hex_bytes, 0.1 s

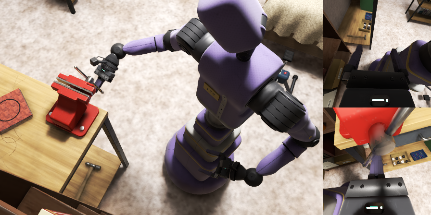R -262 971 528, -53 41 -74, -81 -1 58, 0. L 170 1027 250, -84 36 41, 42 -5 91, 68. Camera 1819, 0 91 42, 100 0 0

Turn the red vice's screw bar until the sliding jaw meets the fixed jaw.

88274D7B2800800800FFF7FD7FE7F8800800800000
